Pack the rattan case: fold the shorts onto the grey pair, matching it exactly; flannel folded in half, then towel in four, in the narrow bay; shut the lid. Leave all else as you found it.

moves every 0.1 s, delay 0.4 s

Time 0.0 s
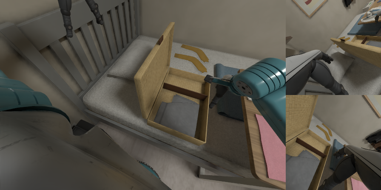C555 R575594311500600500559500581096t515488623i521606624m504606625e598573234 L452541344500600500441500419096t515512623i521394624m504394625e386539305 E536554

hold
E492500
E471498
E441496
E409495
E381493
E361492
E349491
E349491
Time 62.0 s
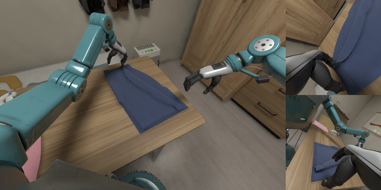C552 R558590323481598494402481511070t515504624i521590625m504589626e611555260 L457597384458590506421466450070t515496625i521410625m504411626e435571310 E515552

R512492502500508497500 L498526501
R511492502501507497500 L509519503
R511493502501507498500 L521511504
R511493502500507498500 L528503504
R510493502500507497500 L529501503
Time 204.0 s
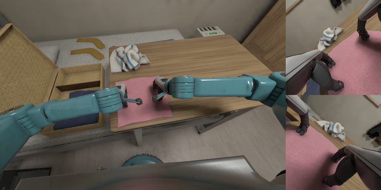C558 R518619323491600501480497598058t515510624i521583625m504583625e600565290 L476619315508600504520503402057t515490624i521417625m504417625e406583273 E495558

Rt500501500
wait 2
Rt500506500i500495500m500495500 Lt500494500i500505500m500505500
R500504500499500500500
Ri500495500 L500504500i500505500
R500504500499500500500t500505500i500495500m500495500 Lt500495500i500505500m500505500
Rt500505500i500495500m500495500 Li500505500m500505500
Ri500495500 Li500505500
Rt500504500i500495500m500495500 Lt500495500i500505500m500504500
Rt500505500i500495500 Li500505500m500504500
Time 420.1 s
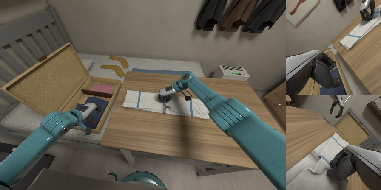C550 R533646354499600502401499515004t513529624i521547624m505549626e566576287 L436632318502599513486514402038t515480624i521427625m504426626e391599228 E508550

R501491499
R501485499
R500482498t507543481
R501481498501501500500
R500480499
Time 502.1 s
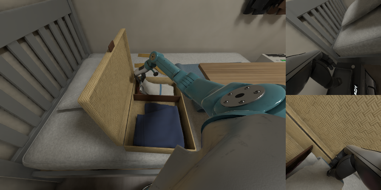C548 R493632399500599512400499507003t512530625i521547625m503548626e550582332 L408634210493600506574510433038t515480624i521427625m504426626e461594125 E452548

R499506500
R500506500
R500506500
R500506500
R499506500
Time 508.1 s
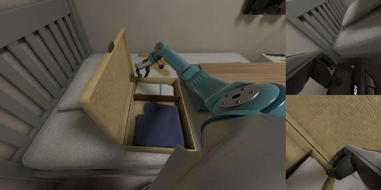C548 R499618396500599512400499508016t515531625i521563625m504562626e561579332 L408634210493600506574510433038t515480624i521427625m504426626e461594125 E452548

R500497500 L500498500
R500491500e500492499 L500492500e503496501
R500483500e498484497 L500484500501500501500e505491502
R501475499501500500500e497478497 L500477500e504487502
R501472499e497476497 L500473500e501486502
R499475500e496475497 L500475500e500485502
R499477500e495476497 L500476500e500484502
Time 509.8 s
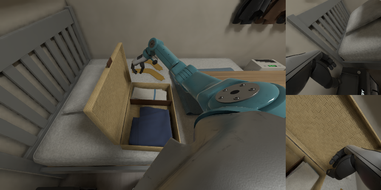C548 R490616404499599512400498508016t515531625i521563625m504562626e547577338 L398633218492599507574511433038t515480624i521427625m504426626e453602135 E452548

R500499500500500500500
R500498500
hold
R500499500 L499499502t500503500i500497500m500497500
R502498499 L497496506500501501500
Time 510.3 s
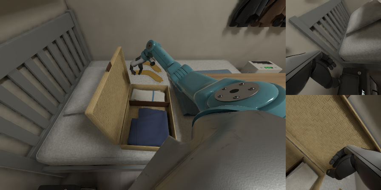C548 R488620406500599512400499508016t515531625i521563625m504562626e542577338 L396636220493600507574510433038t515480624i521427625m504426626e452603138 E452548

R504495499500501500500 L494492512500502501500i500497500
R507493498 L490487519501503501500
R509491497501502500500 L487483524502503502500
R511489497 L485479529503504502500
R511488496501502500500 L484475532503505502500
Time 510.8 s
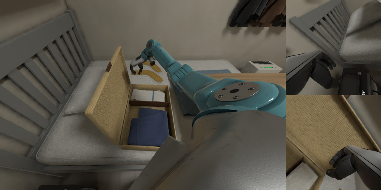C548 R488619406500599512400499508016t515531625i521563625m504562626e543577338 L395635221493599507573510433042t515482624i521425625m504424626e451604139 E452548

R512488496501502500500 L483473532503505503500
R512488496501502500500 L483471530503505503500
R513488496501502500500 L484469528503505503500
R513488495501502501500 L484467526503505503500
R514488495501502501500 L484465521503506503500
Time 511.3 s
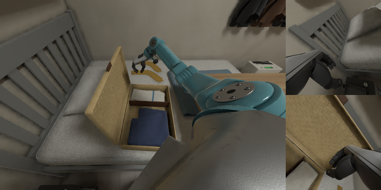C548 R493614405500599514401499511016t515531625i521563625m504562626e549578337 L389626235490599511568515429044t515483624i521423625m504423626e438607150 E452548

R515488495501502500500 L485462517503507503500
R515488495501502500500 L486459511502509504500
R515489495501502501500 L488457506500511506500
R515490495501502502500 L489456503498512507500
R514491495501502502500 L490456502497513506500
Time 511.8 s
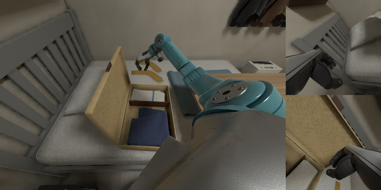C548 R500608403500599516401498515016t515531625i521563625m504562626e558578335 L380609249486598517560522423044t515483624i521423625m504423626e422604163 E452548

R514491495500502501500 L490456502497513506500
R513491495500502501500 L490456501497513506500e475473514
R513492496501502502500 L491456501497513506500e477472516
R513493496501502502500 L493455501497513506500e478470515
R513493496500502501500 L494455500496513507500e479468514
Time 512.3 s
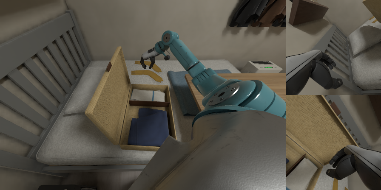C548 R507602400499598518402495518016t515531625i521563625m504562626e567578333 L373587252481596519542526413044t515483624i521423625m504423626e406593169 E452548

R512493495500502501500 L494455499496512506500e481466515
R512494496 L495455498497511506500e484467514
R511495496501501501500 L496457497498511505500e487468513
R510496496501501501500 L497461496498510505500e489468507
R508497497500501501500 L498467497498508504500e491468500
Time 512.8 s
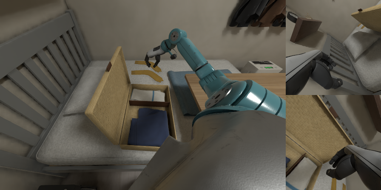C548 R514598398497598519403492522016t515531625i521563625m504562626e573578330 L369563253474595518517523404044t515483624i521423625m504423626e394578176 E452548

R506498498500501501500 L499475497498506503500
R504499499 L500484498499504502500
L500492499
hold
hold
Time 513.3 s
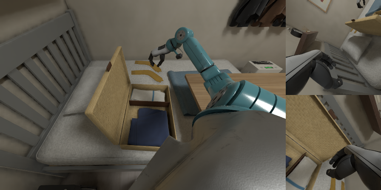C548 R519595396495598520403490524016t515531625i521563625m504562626e577578327 L367542251469593519497519402044t515483624i521423625m504423626e388560181 E452548

hold
hold
L500500501
hold
L501500501
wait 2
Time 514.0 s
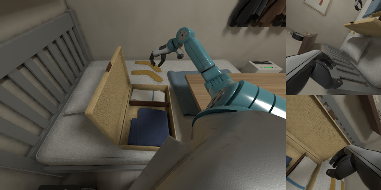C548 R520595395495598521404490525016t515531625i521563625m504562626e578579326 L367538251468593519493518402044t515483624i521423625m504423626e387557182 E452548

hold
Le499497496
Le499492486
Le498484477
L500500500e499482474
L500501500500501500500e500482476
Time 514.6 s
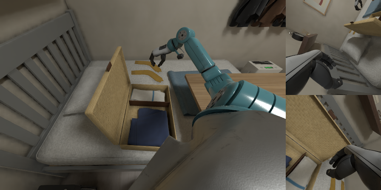C548 R520595395495598521404490525016t515531625i521563625m504562626e578579326 L367538251468593519493518402044t515483624i521423625m504423626e387557182 E452548

Le501481479
Le502483481
hold
hold
hold
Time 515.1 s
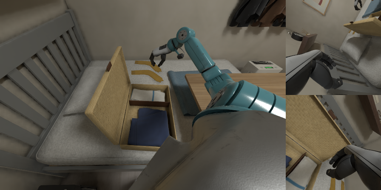C548 R520595395495598521404490525016t515531625i521563625m504562626e578579326 L367538251468593519493518402044t515483624i521423625m504423626e386549172 E452548

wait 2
B500500499
B499498494
B498496485
R501500500 B498494475
B497492466
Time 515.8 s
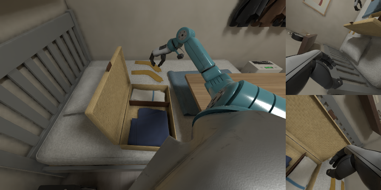C548 R520595395495598521404490525016t515531625i521563625m504562626e578579326 L367538251468593520493518402044t515483624i521423625m504423626e387545167 E452548

B496491458
B495489450
B495487442
B494485436
B493484431
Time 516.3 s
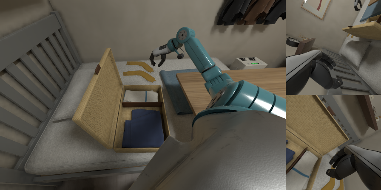C548 R521595395495598521404490525016t515531625i521563625m504562626e576579327 L367538251468593520493518402044t515483624i521423625m504423626e387545165 E452548

B493484426
B492483423
B492482421
B492482420
B492482419
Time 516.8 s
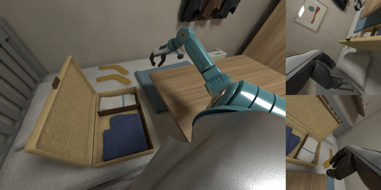C548 R521595395495598521404490525016t515531625i521563625m504562626e574579327 L367538251468593519493518402044t515483624i521423625m504423626e387545163 E452548

B492482420
B492483423
B493484427
B493485431
L499500499 B494486436
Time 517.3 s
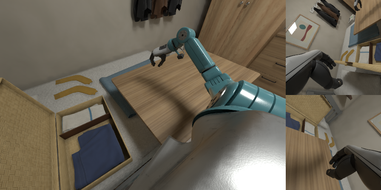C548 R521595395495598521404490525016t515531625i521563625m504562626e574579327 L367538251468593519493518402044t515483624i521423625m504423626e387545163 E452548

B495487443
B496488450
B496490458
B497492466
B498495475
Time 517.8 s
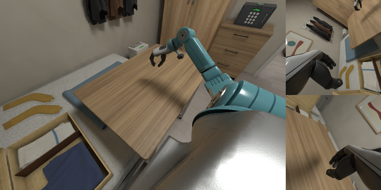C548 R520595395495598521404489525016t515531625i521563625m504562626e575579327 L367538251468593519493518402044t515483624i521423625m504423626e387545164 E452548

B499497485
B499499494
hold
hold
hold
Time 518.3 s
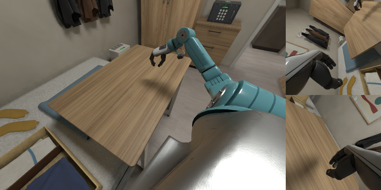C548 R520595395495598520404490525016t515531625i521563625m504562626e577579326 L367538251468593519493518402044t515483624i521423625m504423626e387545166 E452548

hold
hold
hold
E507500
E527499
E558498
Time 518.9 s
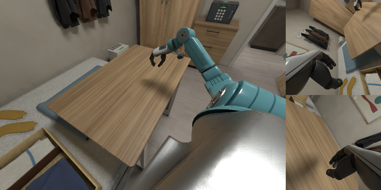C548 R520595395495598521404490525016t515531625i521563625m504562626e578579326 L367538251468593520493518402044t515483624i521423625m504423626e387545167 E452548

E591496
E620495
E640494
E649494
E646494
E631494
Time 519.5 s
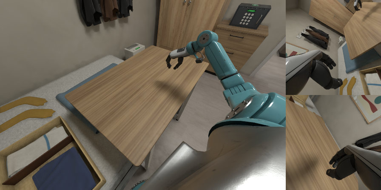C548 R553595388499598521411490543016t515531625i521563625m504562626e596579308 L374538277473593526473518405044t515483624i521423625m504423626e377545191 E464547

E606495
E573497
hold
hold
hold
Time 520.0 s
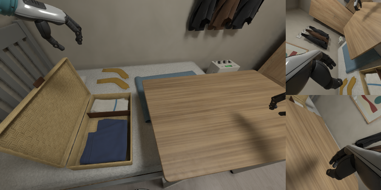C546 R649596305514598516466490593016t515531625i521563625m504562626e624580218 L443539349498593537415518450044t515483624i521423625m504423626e385546285 E507546

hold
hold
hold
hold
L496500502t500495500i500505500m500506500
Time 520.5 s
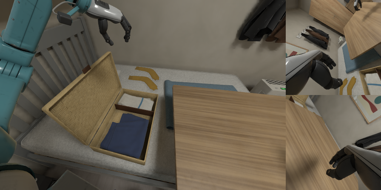C546 R663596265518598512490490599016t515531625i521563625m504562626e618580187 L475539360507593537405518473044t515483624i521423625m504423626e403546312 E522545

L491500504499501500500
L484501506498503500500t500495500i500505500m500506500
L479503507498504500500t500496500i500505500m500505500
L475504509498504500500t500496500i500505500
L472505510497504500500
L470507511496504500500t500497499i500503499m500502499
L470508511496505500500t501490498i500507498m500504498
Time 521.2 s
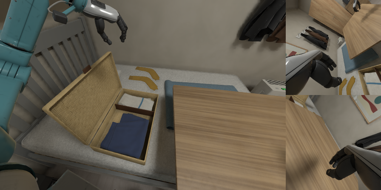C546 R663596265518598512490490599016t515531625i521563625m504562626e618580187 L471539361508593535405518476033t515478624i521428625m504430626e402546311 E522545

L471509511497505500500t500499500i500501500m500501500
L472510510497505500500t500496500i500503500m500501500
L472512510497504500500t499504501i500496501m500498501
L472513510497505501500
L472513510497505501500
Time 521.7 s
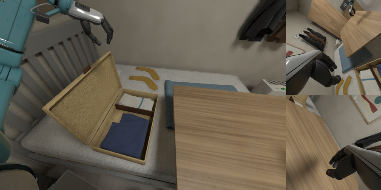C546 R663596265518598512490490599016t515531625i521563625m504562626e618580187 L456543366512595529403517483019t516470623i521436624m504435624e397547308 E522545

L473513510497505500500
L474515509497503500500
L474516508498502500500
L475519507
L477520507500500501500
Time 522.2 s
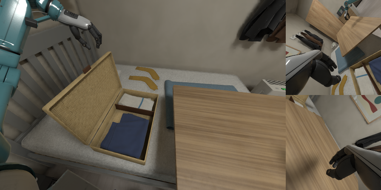C546 R663596265518598512490490599016t515531625i521563625m504562626e618580187 L441549371514596522402516491025t515473624i521433625m504433625e396548307 E522545

L478522506
L480523506
L482522505
L485519504
L489515502
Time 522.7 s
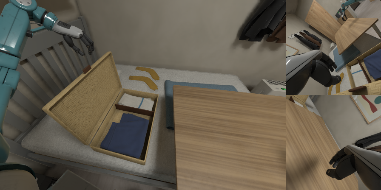C546 R663596265518598512490490599016t515531625i521563625m504562626e618580187 L429558375515597520402517493025t515473624i521433625m504433625e395549306 E522545

L493510501
L496505501
hold
hold
hold
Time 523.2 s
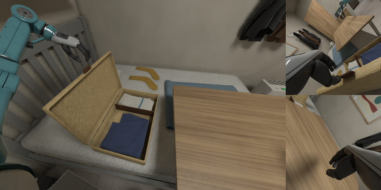C546 R663596265518598512490490599016t515531625i521563625m504562626e618580187 L421568377515597520402516493025t515473624i521433625m504433625e394551305 E522545

L501501500
L501502499
L501503498
L502503498500500501500
L503504498e495500495
L503505498500500501500
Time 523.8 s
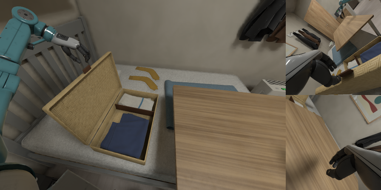C546 R663596265518598512490490599016t515531625i521563625m504562626e618580187 L420569377514597520402516493025t515473624i521433625m504433625e393552305 E522545

L502505498
L502506498
L501506499500500501500
L500506500
L500506500
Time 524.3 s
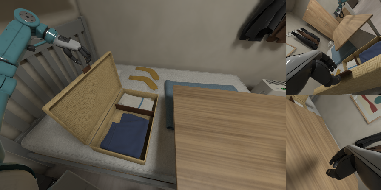C546 R663596265518598512490490599016t515531625i521563625m504562626e618580187 L421571376513597520401514493025t515473624i521433625m504433625e391552303 E522545

L500506500
L499506500
L499506500
L500506500
L500506500
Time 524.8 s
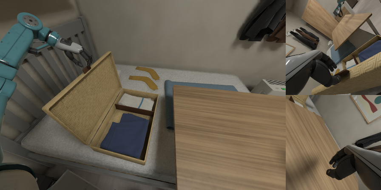C546 R663596265518598512490490599016t515531625i521563625m504562626e618580187 L422574376512597520401514493025t515473624i521433625m504433625e391553302 E522545

L500506500
L500506500
L500505500
L500504500
hold
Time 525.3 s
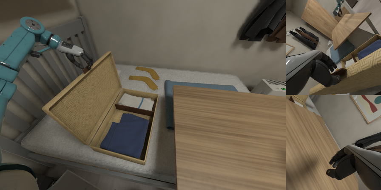C546 R663596265518598512490490599016t515531625i521563625m504562626e618580187 L421577376512597520401514493025t515473624i521433625m504433625e390554301 E522545

L500501500
hold
hold
hold
hold
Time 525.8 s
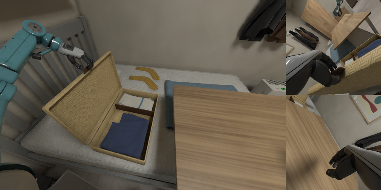C546 R663596265518598512490490599016t515531625i521563625m504562626e618580187 L421579376512597520401514493025t515473624i521433625m504433625e390555301 E522545

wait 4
L503499500501500501500
L505499499
L506499498500500501500
L506500498500500501500
L506500499500500502500
L506500498500500502500
L506499498501500502500
L506500498
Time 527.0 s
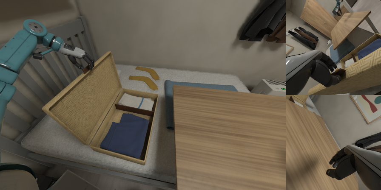C546 R663596265518598512490490599016t515531625i521563625m504562626e618580187 L423579375511597520401512493025t515473624i521433625m504433625e389555301 E522545

L507500499500500501500t502497500
L508499498500500502500t502496500
L508500498t503495500
L507500498500500501500t503493499
L507500499500500501500t503493499
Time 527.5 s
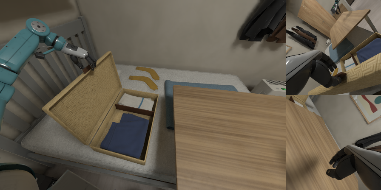C546 R663596265518598512490490599016t515531625i521563625m504562626e618580187 L426579375507597521401509493029t513477625i521433625m504433625e389555300 E522545

L508500499501500502500t503493499
L508500498
L507500498500500502500t502493499
L507500498
L508500498500500502500
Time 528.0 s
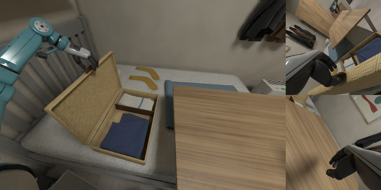C546 R663596265518598512490490599016t515531625i521563625m504562626e618580187 L429579374504598522400506493028t514476625i521433625m504433625e389555300 E522545

L508500498
L508500499500500501500
L507501499500500501500
L507500498500501502500
L507500498500501502500t501496499
